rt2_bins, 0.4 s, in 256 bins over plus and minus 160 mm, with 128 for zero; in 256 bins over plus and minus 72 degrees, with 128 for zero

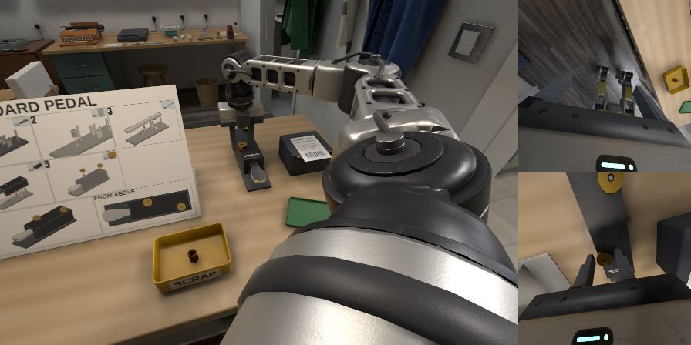R 402 -553 73, 0 0 -100, -75 -66 0, 35. L 367 168 315, 0 0 -100, 0 -100 0, 110. Base. Head -61 40. Camera 81 -74 449, 37 -67 -64, -87 -49 0

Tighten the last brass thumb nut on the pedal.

0 128 128 128 128 128 128 219 128 128 128 128 128 128 0 128 128 128 128 128
